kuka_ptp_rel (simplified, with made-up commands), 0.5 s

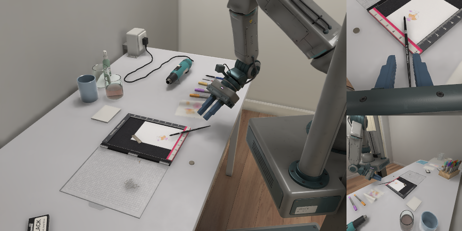R joints -53 49 -28 130 95 72 8, 308 325 830, -34 71 -62, 90 43 -1, 25. Torso joints 517. Camera -556 511 1428, 82 -7 -57, -9 -100 0

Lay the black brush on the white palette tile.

PTP_REL {A1 -0.71, A2 6.49, A3 3.20, A4 -3.64, A5 5.13, A6 -0.42, A7 -2.27}
